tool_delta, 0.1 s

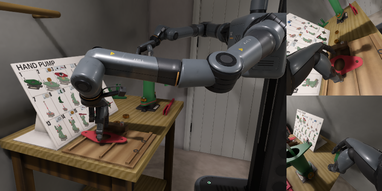R 6 123 1173, 0 87 -50, -100 0 0, 23, tips 16 19 124, 26 73 125, 6 44 75, -13 40 66. L -133 291 646, 0 100 0, 8 0 -100, 55, tips 17 2 124, 28 -94 125, 6 -44 75, -13 -40 67. Base. Camera 326, 0 26 97, 100 -1 0

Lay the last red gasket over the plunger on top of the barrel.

R500500500500500500501t500500500i500500500m500500499r500500500 L500500513500500500500t500500500i500500500m500500500r500500500 B500500500
